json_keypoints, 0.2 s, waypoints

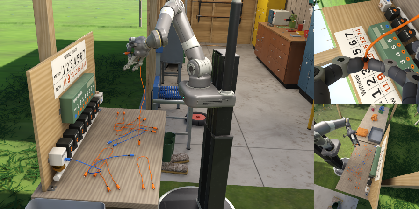R 474 -30 595, 51 -74 -45, -6 49 -87, 6, tips 0 -17 158, 30 90 178, 0 12 161, -30 88 179. Base. Camera 589 1739 1005, -15 -91 -38, -99 15 3
{"arm": {"points": [412.8, 58.2, 648.4, 474.4, -36.5, 606.1, 472.9, -24.0, 583.6], "thumb": [0.0, -17.2, 158.3], "index": [30.3, 90.0, 178.4], "middle": [0.0, 11.9, 160.9], "ring": [-30.3, 88.3, 178.7]}, "base": [0.0, 0.0, 0.000]}

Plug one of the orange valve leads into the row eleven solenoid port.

{"arm": {"points": [412.7, 58.4, 648.8, 474.2, -34.9, 603.9, 472.9, -25.2, 586.5], "thumb": [0.0, -7.1, 152.3], "index": [30.3, 93.0, 176.9], "middle": [0.0, -5.0, 149.9], "ring": [-30.3, 92.1, 177.1]}}
